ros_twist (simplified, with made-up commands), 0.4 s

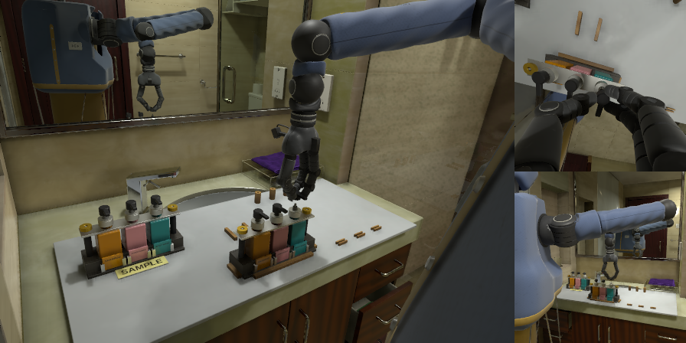R 564 -414 994, 0 -2 -100, -2 -100 2, 10, tips 0 -16 175, 15 16 177, -15 17 177. Base. Camera 133 241 1348, 61 -70 -37, -74 -67 6

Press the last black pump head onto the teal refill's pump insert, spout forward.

twist: {linear: {x: 0.000, y: -0.001, z: -0.032}, angular: {x: 0.00, y: -0.02, z: -0.13}}
gripper: {position: 0.000}
thumb: {thumb_x: 0.000, thumb_y: 0.000, thumb_z: 0.000}
index: {index_x: 0.000, index_y: 0.000, index_z: 0.000}
middle: {middle_x: 0.000, middle_y: 0.000, middle_z: 0.000}
cmd_vel: {linear: {x: 0.000, y: 0.000}, angular: {z: 0.000}}
